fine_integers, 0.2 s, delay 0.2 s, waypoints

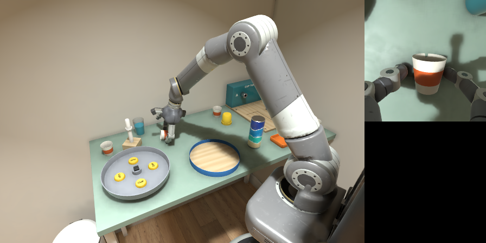R 680 23 31, 27 15 -95, 84 -53 15, 58, tips 0 -42 175, 30 122 159, 0 40 178, -30 121 160. Base. Camera 3 535 614, 63 -58 -52, -70 -71 -5
67979,2344,3119,26979,15281,4820,5845,0,-4167,17549,3034,12247,15868,0,4008,17757,-3034,12136,16007,0,0,0

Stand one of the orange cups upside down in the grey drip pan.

67701,1776,2919,27170,15918,10178,5890,0,-4231,17555,3034,12442,15751,0,3973,17763,-3034,12414,15725,51,0,10
